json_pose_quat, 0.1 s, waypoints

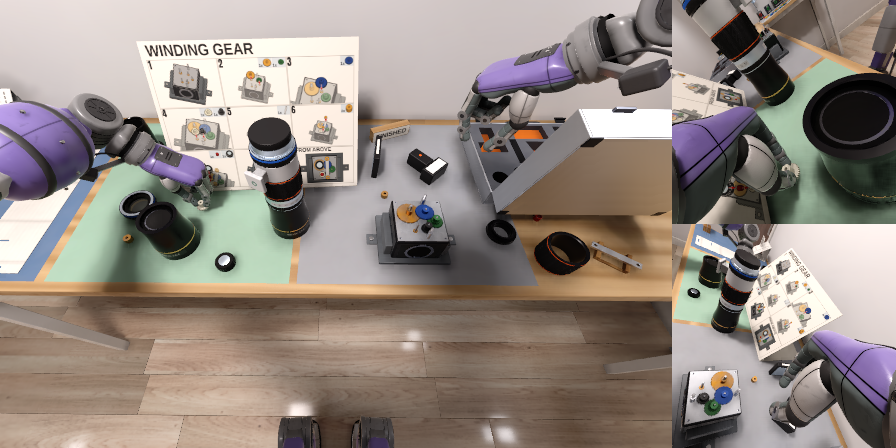R 484 -218 232, 0 0 -100, 62 79 0, 11, tips 15 28 124, 15 66 126, 6 44 74, -10 40 66. L 518 301 28, 0 0 -100, 0 100 0, 0, tips 15 -36 125, 16 -58 126, 7 -44 67, -10 -40 59. Base. Head 0 57. Camera 139 0 522, 54 0 -84, 0 -100 0
{"right": {"position": [0.484, -0.218, 0.232], "rotation": [0.001, -0.326, -0.946, 0.001], "gripper": 0.011, "thumb": [0.015, 0.028, 0.124], "index": [0.015, 0.066, 0.126], "middle": [0.006, 0.044, 0.074], "ring": [-0.010, 0.040, 0.066]}, "left": {"position": [0.518, 0.301, 0.028], "rotation": [0.000, -0.002, -1.000, -0.001], "gripper": 0.000, "thumb": [0.015, -0.036, 0.125], "index": [0.016, -0.058, 0.126], "middle": [0.007, -0.044, 0.067], "ring": [-0.010, -0.040, 0.059]}, "base": [0.000, 0.000, 0.000], "head": [0.000, 0.996]}

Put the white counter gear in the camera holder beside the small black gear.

{"right": {"rotation": [0.000, -0.331, -0.944, 0.001], "thumb": [0.015, 0.029, 0.124], "index": [0.015, 0.065, 0.126], "middle": [0.006, 0.043, 0.074], "ring": [-0.010, 0.041, 0.065]}, "left": {"position": [0.526, 0.290, 0.072], "rotation": [0.000, -0.001, -1.000, 0.001], "thumb": [0.016, -0.046, 0.122], "index": [0.018, -0.049, 0.123], "middle": [0.007, -0.044, 0.066], "ring": [-0.010, -0.041, 0.058]}, "head": [0.015, 0.989]}
